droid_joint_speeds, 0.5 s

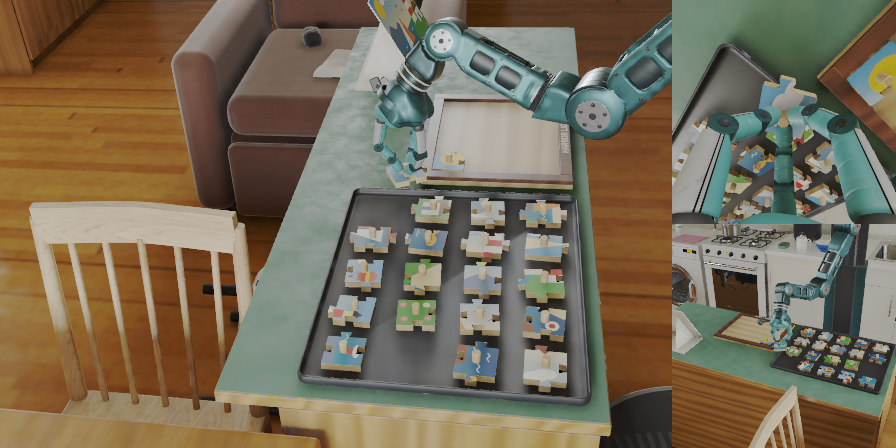R joints 29 32 81 19 -77 152, 559 -228 76, 1 0 -100, -100 -1 -1, 8, tips 0 -13 152, 11 6 152, -10 6 152. Torso joints 674. Base. Camera 618 1096 879, 5 -82 -57, -100 0 -7

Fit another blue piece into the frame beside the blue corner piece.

[0.50, 0.02, -0.03, -0.12, 0.06, 0.19, 1.00, 0.000, 0.000, 0.000, -0.001, -0.001, 0.002, 0.000, 0.000, 0.000, 0.000, 0.000, 0.000, 0.000]
